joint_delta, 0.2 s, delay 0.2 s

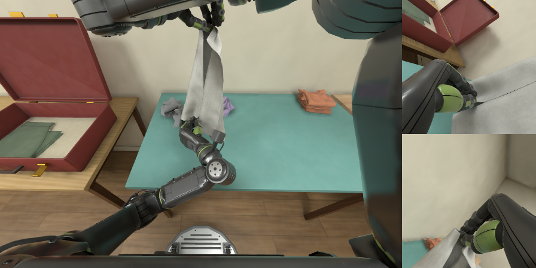R joints 142 -14 -116 73 68 -116 103, 510 -18 1312, 51 -60 -62, 40 -47 79, 0, tips 13 35 125, 20 48 125, 5 50 127, -12 47 121, -28 49 109. L joints 30 -2 -63 113 115 108 -38, 473 25 1030, 99 -13 -11, -13 -99 0, 0, tips 13 -44 125, 20 -52 126, 3 -50 126, -13 -50 122, -28 -52 110. Torso joints 400. Base. Head 0 48. Camera 101 1 1368, 67 0 -74, 0 -100 0

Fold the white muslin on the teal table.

Rt503521492i500489496m500492496r500500500l500500500 L500500500500500500500536t501522500i500480500m501477499r499477500l501479499 E501500
